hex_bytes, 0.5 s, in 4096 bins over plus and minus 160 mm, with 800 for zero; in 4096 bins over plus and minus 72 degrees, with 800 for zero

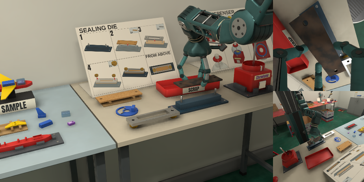R 205 419 1162, -3 100 -1, -59 -2 -81, 63, tips 0 -36 151, 42 24 153, -31 18 151. Base. Camera 517, -1 37 93, 100 4 0

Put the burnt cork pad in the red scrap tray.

4CA4DD61074278A849AF58008417F17AB7CC7E684D7D67E8800800800
